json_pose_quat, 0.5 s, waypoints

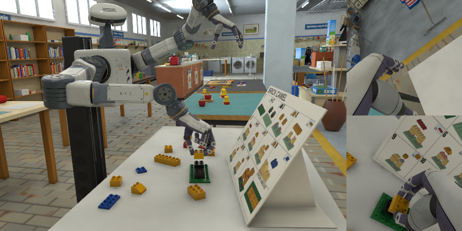R 569 -423 67, 0 1 -100, 98 17 1, 25, tips 15 26 124, 24 66 125, 6 66 124, -10 42 56, -22 42 51. L 629 -11 409, 0 0 -100, -100 0 0, 96, tips 15 12 123, 21 -106 124, 4 -106 125, -13 -107 122, -28 -104 102. Base. Camera 715 -1287 383, -25 94 -22, 97 25 -4
{"right": {"position": [0.569, -0.423, 0.067], "rotation": [0.000, 0.643, 0.766, 0.004], "gripper": 0.025, "thumb": [0.015, 0.026, 0.124], "index": [0.024, 0.066, 0.125], "middle": [0.006, 0.066, 0.124], "ring": [-0.010, 0.042, 0.056], "little": [-0.022, 0.042, 0.051]}, "left": {"position": [0.629, -0.011, 0.409], "rotation": [0.000, 0.707, -0.707, 0.000], "gripper": 0.096, "thumb": [0.015, 0.012, 0.123], "index": [0.021, -0.106, 0.124], "middle": [0.004, -0.106, 0.125], "ring": [-0.013, -0.107, 0.122], "little": [-0.028, -0.104, 0.102]}, "base": [0.000, 0.000, 0.000]}

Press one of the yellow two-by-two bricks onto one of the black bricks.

{"right": {"position": [0.569, -0.424, 0.058], "rotation": [0.001, 0.643, 0.766, 0.003], "gripper": 0.011, "thumb": [0.019, 0.060, 0.110], "index": [0.022, 0.048, 0.119], "middle": [0.005, 0.050, 0.118], "ring": [-0.010, 0.041, 0.057], "little": [-0.021, 0.041, 0.051]}, "left": {"position": [0.629, -0.011, 0.408]}}
